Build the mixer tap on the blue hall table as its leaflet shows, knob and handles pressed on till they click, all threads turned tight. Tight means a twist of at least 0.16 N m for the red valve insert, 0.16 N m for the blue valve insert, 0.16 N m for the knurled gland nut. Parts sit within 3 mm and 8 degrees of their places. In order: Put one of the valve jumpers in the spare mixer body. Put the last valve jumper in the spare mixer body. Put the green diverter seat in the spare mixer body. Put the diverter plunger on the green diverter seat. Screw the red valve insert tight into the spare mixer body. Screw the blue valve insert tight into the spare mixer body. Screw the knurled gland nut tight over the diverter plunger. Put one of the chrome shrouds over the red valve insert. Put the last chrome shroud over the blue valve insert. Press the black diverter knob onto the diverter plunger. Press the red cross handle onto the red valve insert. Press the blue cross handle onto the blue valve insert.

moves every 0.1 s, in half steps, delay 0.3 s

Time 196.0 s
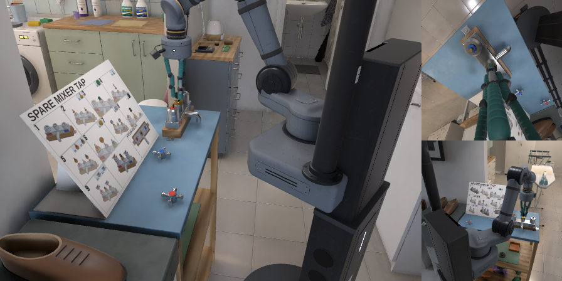C530 R472612527500600500600500492020e522518503

hold
hold
R498512501
R498504501
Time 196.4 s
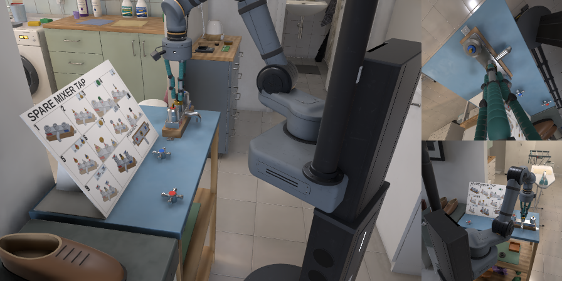C530 R472613527499600500600501492020e522518503

R498498501
R498492501
R499490498
hold
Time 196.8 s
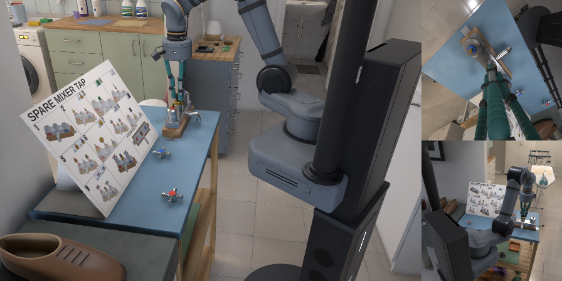C530 R472613527500600500600500492020e522518503

hold
R499494498501500502510
R499494498501500502509
hold
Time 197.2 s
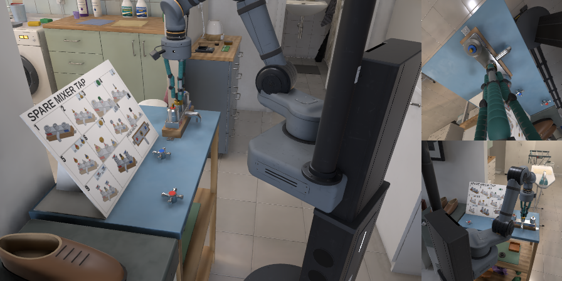C530 R472612527500600500600500492020e522518503

hold
R500492500
R501470496
R502462470499496498511
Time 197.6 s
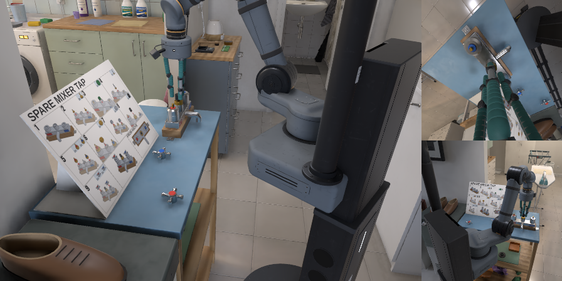C530 R472611527500600501600501492030e522518502

R502472431499488498500
R502490399500482500500
R502502389500480500500
R503510386499480498500
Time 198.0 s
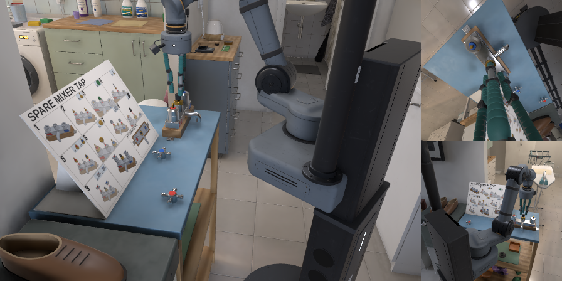C530 R472606524500600500600500493030e524517500

R502516389497480499500
R500520389497480499500
R502522389497480499500
R502524389498480501500
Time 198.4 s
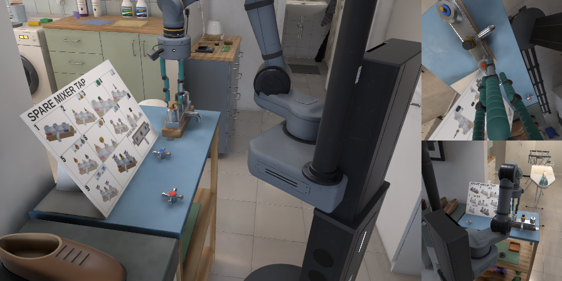C530 R472606502500600501600500507041e527513490

R502526389500480500500
R503526390500480500500
R500526389497480499500
R501526391497482499500
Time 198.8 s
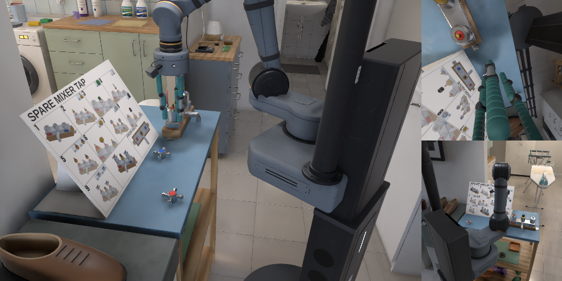C530 R473611478500600500598500522041e527512481

R501526391498482501500
R503524390498480501500
R502524389498480501500
R503526390498480501500
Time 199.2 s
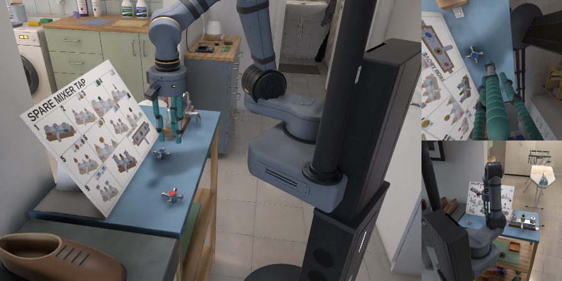C530 R473616454500600501593499536041e521513471

R501526393498480501500
R500520408498484501500
R500514436498490501500
R501508463498494501500
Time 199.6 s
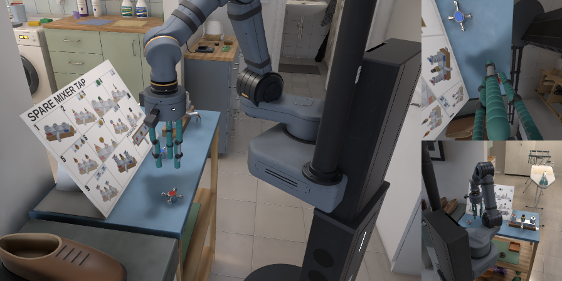C530 R474622431500600501587499549041e514515457

R499502481498496501500
R498500490
hold
hold
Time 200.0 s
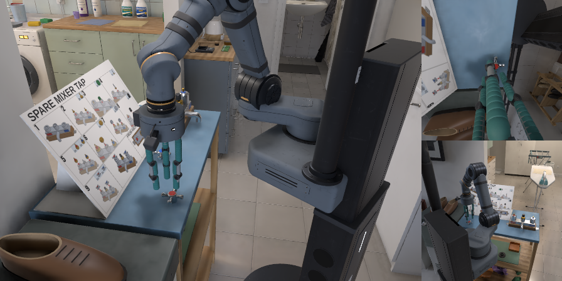C530 R474626415500600501582500557041e510518446

R501500502
hold
hold
R503516501500498500500
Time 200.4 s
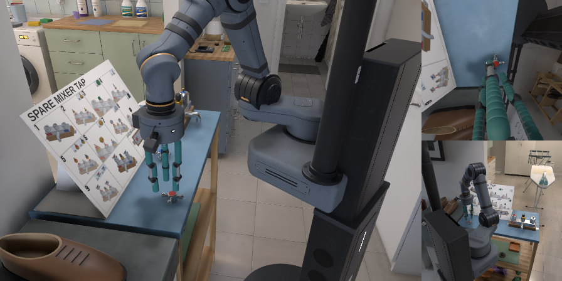C530 R474626414500600500582500557041e510518446

R505532502500496500500
R505538502
R501538502
R501536502e485518495
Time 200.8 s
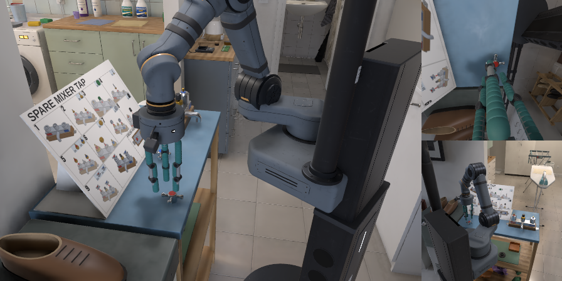C530 R474627415500600500582500558041e510518446

R500532500
R500518500
hold
hold
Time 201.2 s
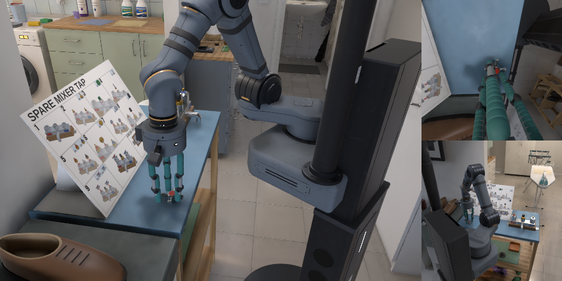C530 R475635415500600500581500559041e507521444

hold
R500500500500500500486
hold
hold
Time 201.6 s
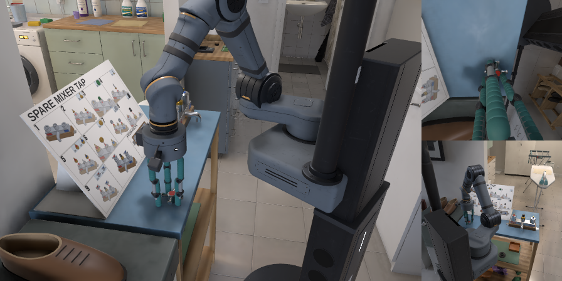C530 R475637415500600500581500559041e506522443

hold
R500498500
R499482503
R500462511
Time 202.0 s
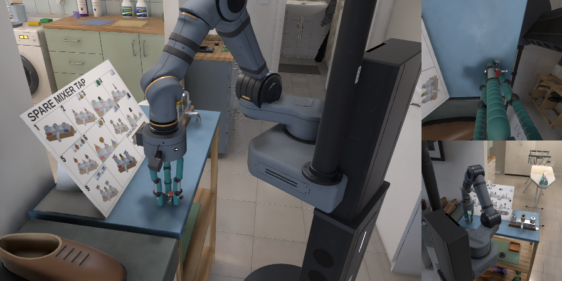C530 R475638415500600500581500559029e506522443

R497452537
R494452570
R491458593
R490464602
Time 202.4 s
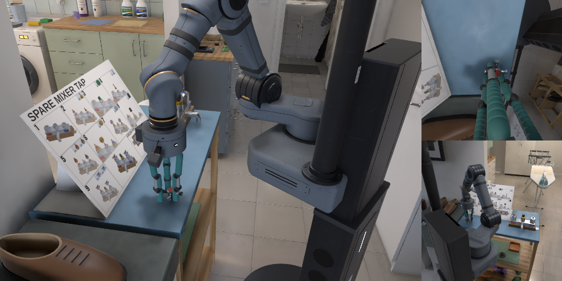C530 R474634416500600500581500559029e508520445

R491468603
R491470603
R491468603
R490468602
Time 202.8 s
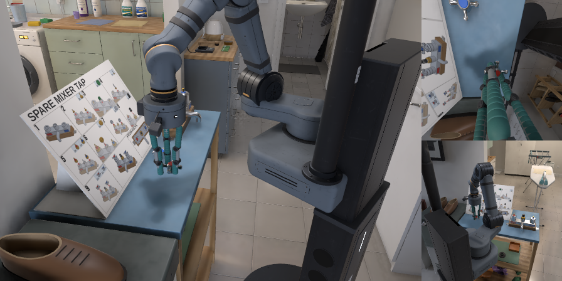C530 R473624433500600500581501559029e514516459

R490468602
R491468603502502499500
R491470603
R491470603
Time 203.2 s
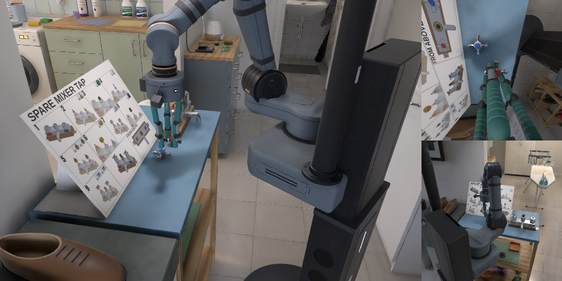C530 R471617458500600499581501559029e521514475

R490470602
R490470602
R490476602
R491484597
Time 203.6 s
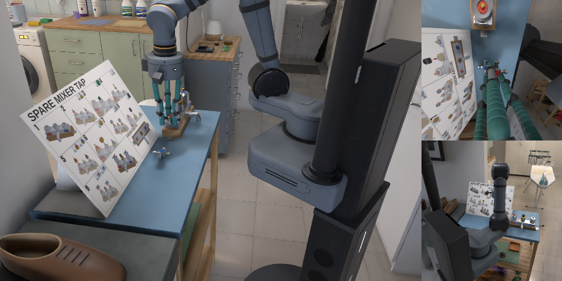C530 R469611478500600499581501558029e523514482

R493492575
R496496548
R496496525
R498496511
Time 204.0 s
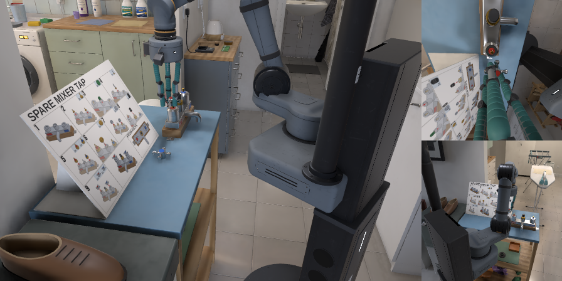C530 R467605499500600499581500558029e523515490

R499498504
R501500502
R500502500
hold
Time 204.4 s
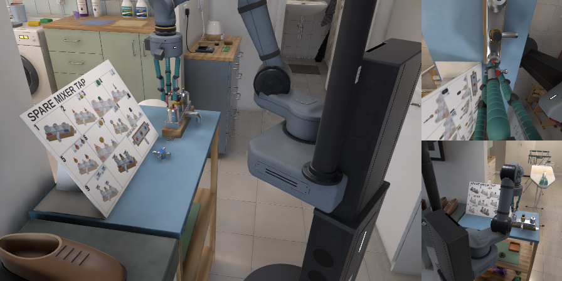C530 R466605506500600500581500558029e521516493

hold
hold
R500510500
R503520501
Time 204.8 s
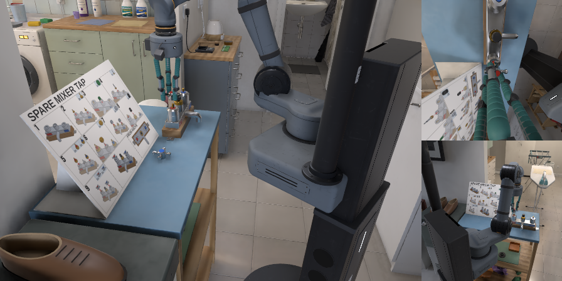C530 R466605507500600500581500558029e521516493

R503522501
R500518500
R500516500
R500516500500498500500
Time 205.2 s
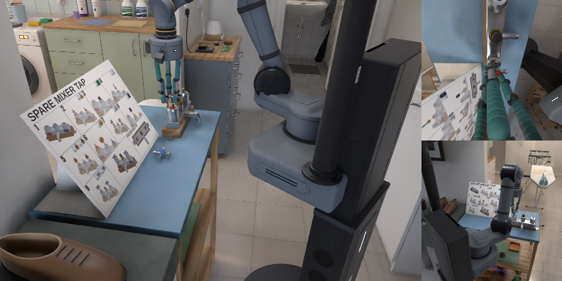C530 R466608507500600500581500558029e521516493

hold
hold
hold
R500506500500500500491
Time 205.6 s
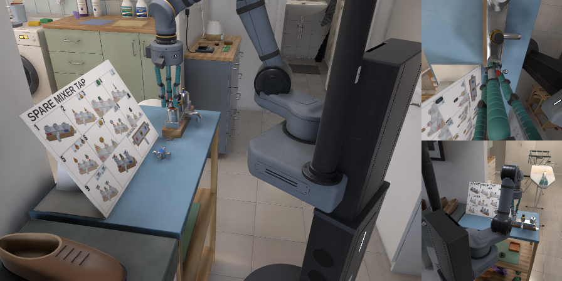C530 R466611507500600500581500559029e520517493

R500512500
R500514500
R500516500
R500522500
R498528501
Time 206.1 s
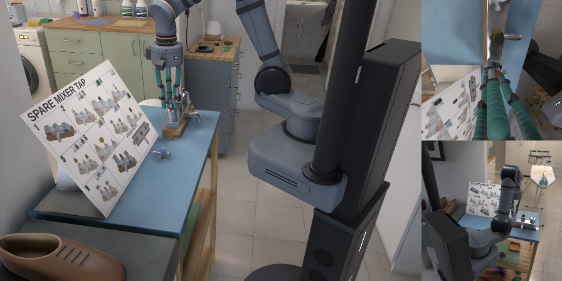C530 R466612507500600500581500559029e520517494

R498526501
R498526501
hold
hold
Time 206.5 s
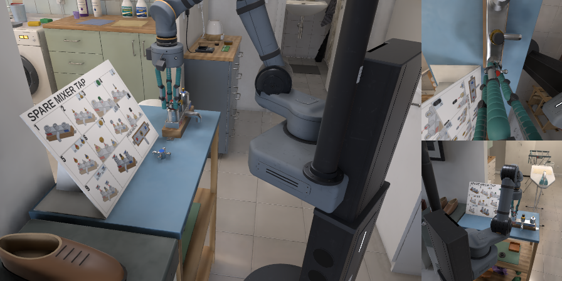C530 R466613507500600501581500559028e519517494

hold
R498516501498500501509
R498508501
R498496501
R500486500
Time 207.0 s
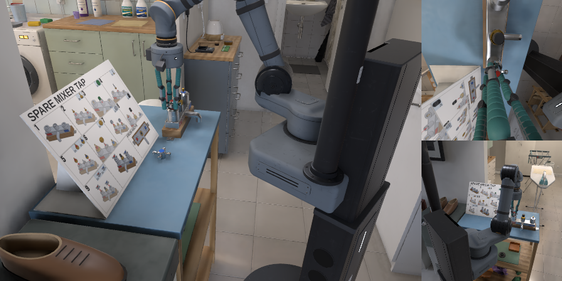C530 R466613507500600501581500559028e519517494

hold
hold
R501494502
hold
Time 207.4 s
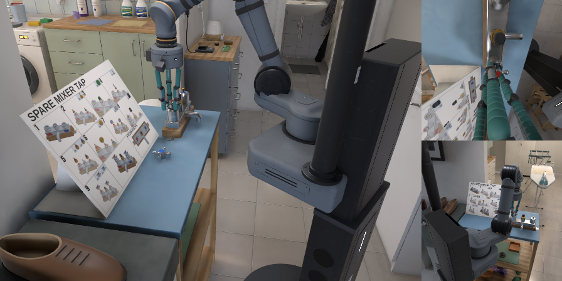C530 R466613507500600499581500559029e520517494

R501494502500500500510
R501496502500500500509
hold
hold
R499498498
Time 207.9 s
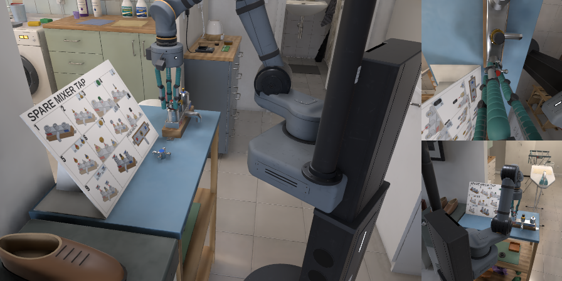C530 R466612507500600499581501559029e520517494

R499482498
R499464492
R495460463
R489470429502500499503
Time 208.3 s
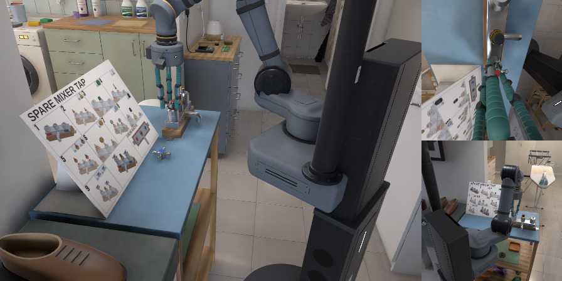C530 R466612507500600500581501559038e520517494

R485496407502500499503
R486526403
R488550409
R488564415
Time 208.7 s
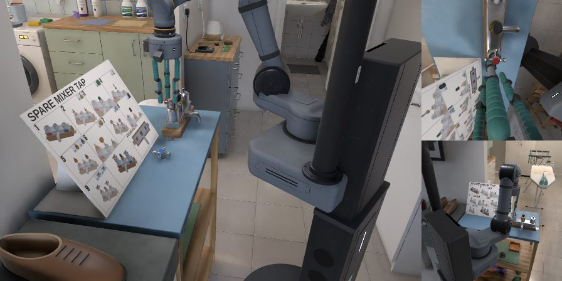C530 R465604499499600500581501559039e522515489

R488570421
R488566428498502501500
R493550445
R495532463498500501500
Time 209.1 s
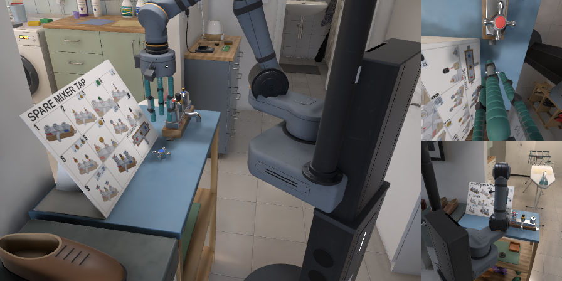C530 R462613480500600501581500559041e516516481

R497516480
R497508491
R499504498
R500502500
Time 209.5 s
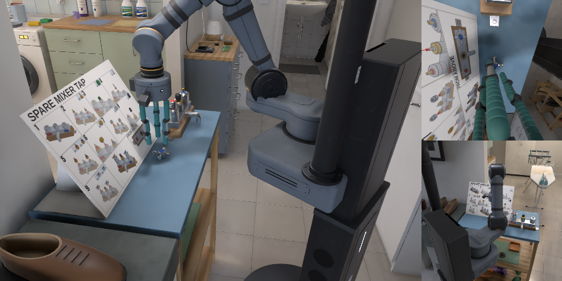C530 R461625467501600500581499558041e509518474

hold
hold
R502516499500498500500
R504530499500494500500
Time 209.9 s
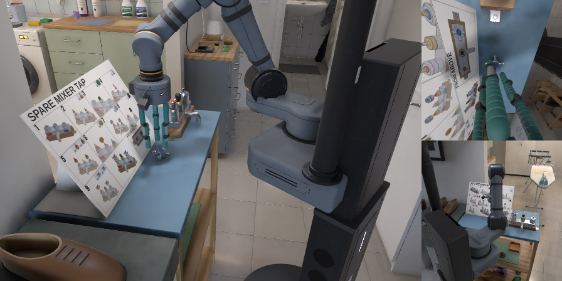C530 R460626466500600500581500558041e508518474

R504538499
R502538499
R500536500
R500532500
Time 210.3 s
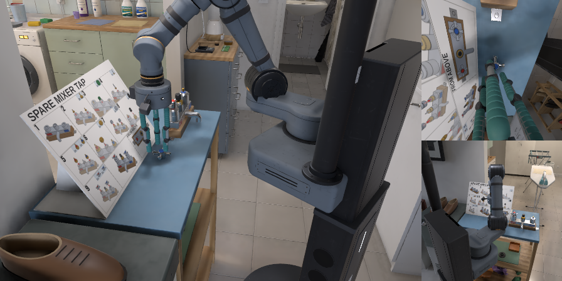C530 R461630466500600500580500560041e507519474

R500520500
hold
hold
hold
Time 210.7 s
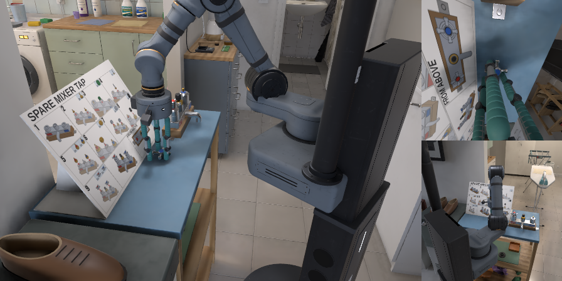C530 R461637466500600500580500560041e503522474

R500500500500500500486
hold
hold
hold
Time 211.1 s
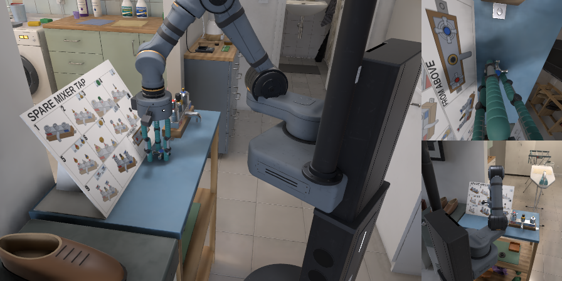C530 R461638466500600500580500560041e502522473

R500496500
R500482500
R501462504
R502438518
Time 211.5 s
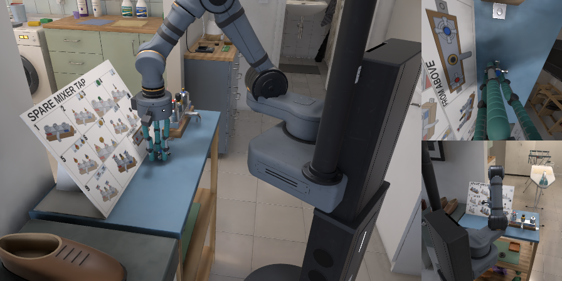C530 R461638466500600500580500560029e502522473

R504422535
R508418552
R511418564
R511420571
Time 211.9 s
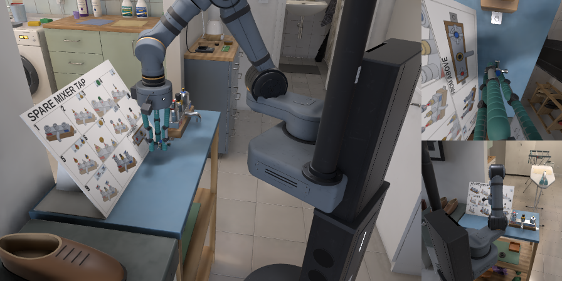C530 R461625470500600500580500561029e510518476

R510426573
R511442581501502497500
R514458591
R515478599500502500500
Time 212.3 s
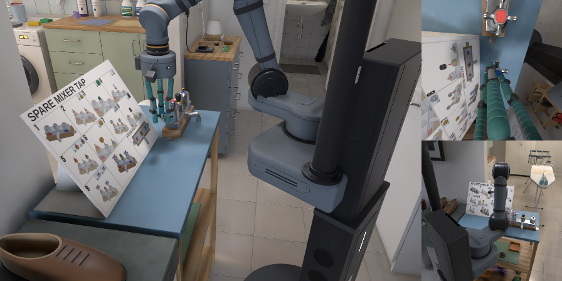C530 R464608484499600499580501561029e520515483

R515492605500502500500
R515500605
R515500605502502499500
R517502605
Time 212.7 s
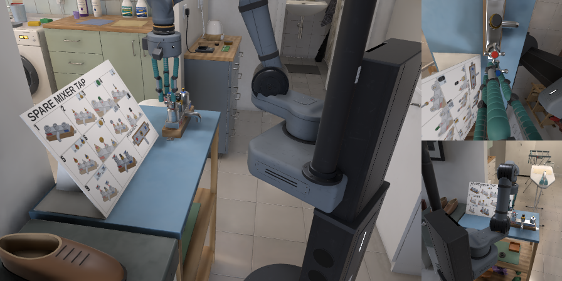C530 R466602504500600499580501559029e523515491

R516504603
R516506601502502499500
R513506593
R511508571
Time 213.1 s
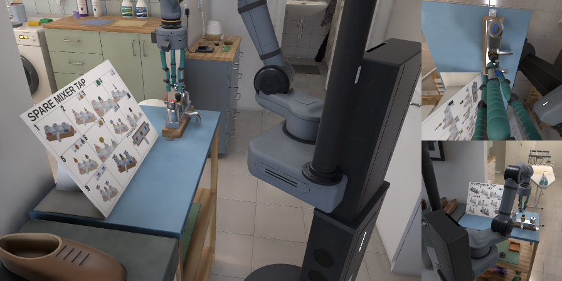C530 R469603524500600499581500559029e522517499

R508508544
R502504523
R500500511
hold
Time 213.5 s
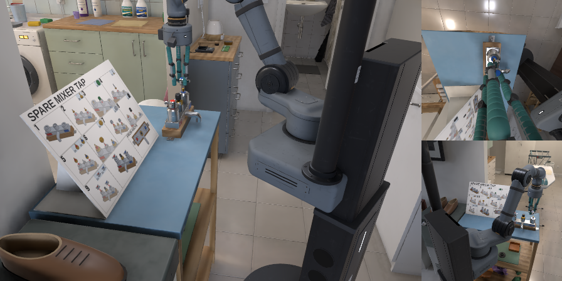C530 R472604542501600499581500558029e520521509

R501500502
hold
R499502498
hold
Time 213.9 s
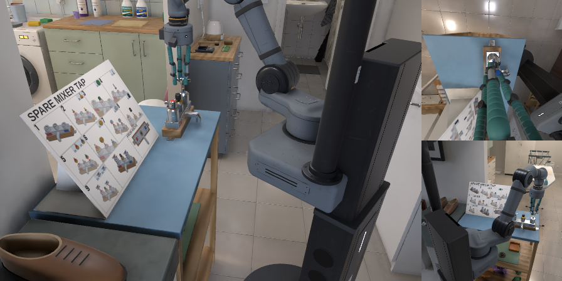C530 R472605544500600500581500558029e520522511

hold
hold
R500508500
R500518500
R500522500
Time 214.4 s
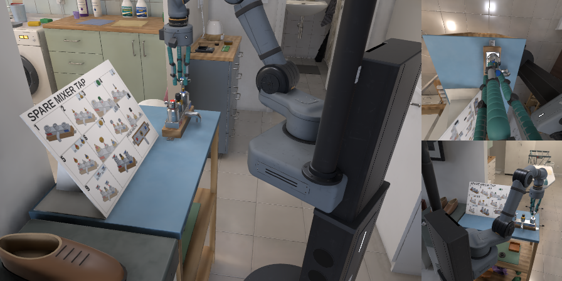C530 R472605544500600500581500558029e520522511

R500520500
R501518497e505506507
R501514497e505504507
R500508500
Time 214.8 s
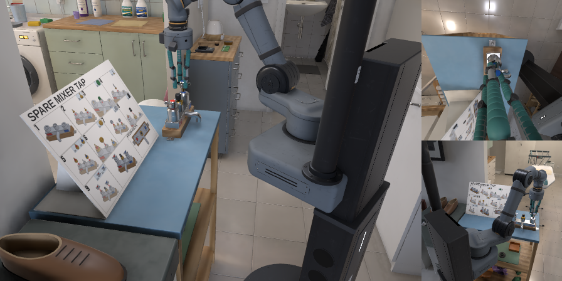C530 R472609544500600500581500558029e520522511

hold
R500500500
hold
hold
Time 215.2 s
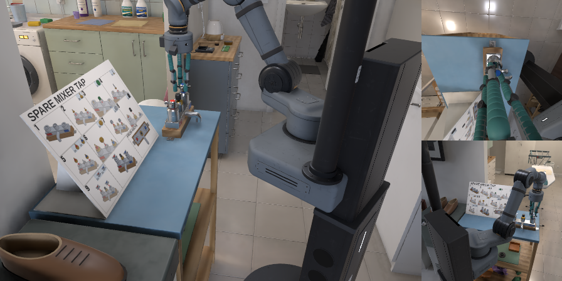C530 R472611543500600500581500558029e520523512

hold
R500504500500502500490
R500510500
R500514500500500500500
R500516500
R500522500
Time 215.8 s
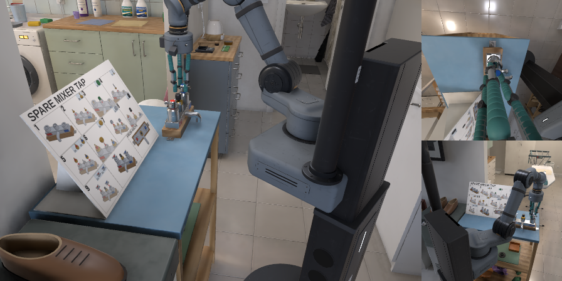C530 R472612544500600500582500557029e520523512

R500526500
R500526500
hold
hold
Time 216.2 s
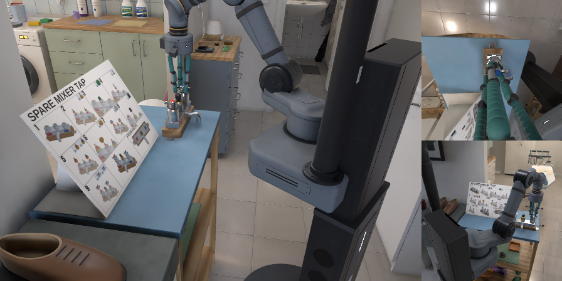C530 R472613544500600501582500558028e520523512

R500518500497500499509
R500510500
R500500500
R502488499
hold
